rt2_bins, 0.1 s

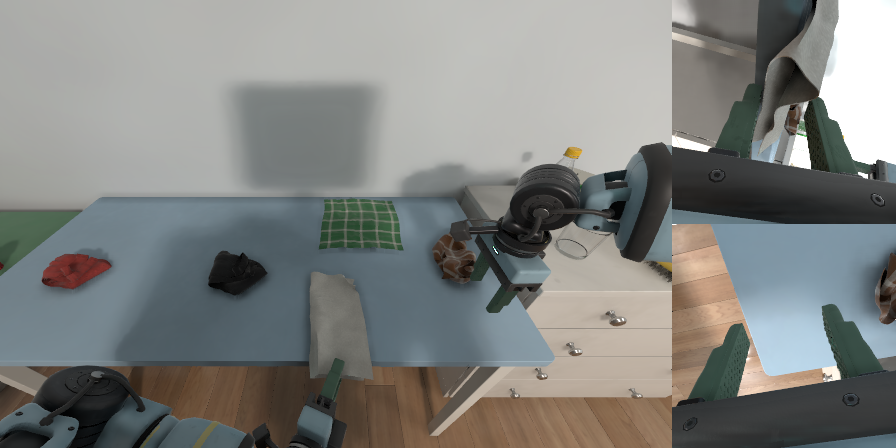R 474 -278 942, 0 0 -100, 100 1 0, 58. L 381 -2 804, 92 -34 -18, 16 -7 98, 35. Base. Head 0 40. Camera 191 0 1339, 77 0 -64, 0 -100 0

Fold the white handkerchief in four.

0 128 128 128 128 128 128 119 128 128 128 128 128 128 173 128 128 128 128 128
